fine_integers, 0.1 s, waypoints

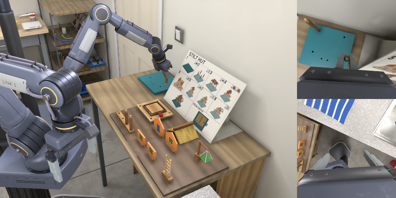R 290 -403 303, 0 0 -100, -50 -87 0, 110. L 531 482 101, 30 28 -91, 66 -76 -1, 14. Base. Camera 511 -907 827, -5 84 -54, 100 6 0
28999,-40266,30332,30334,-8148,41,11000,53117,48172,10129,-27441,-10219,-5832,1400,0,0,0

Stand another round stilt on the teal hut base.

28983,-40340,30308,30350,-8022,23,11000,58087,54377,9256,-28407,-8208,-6193,41,4,-8,-12
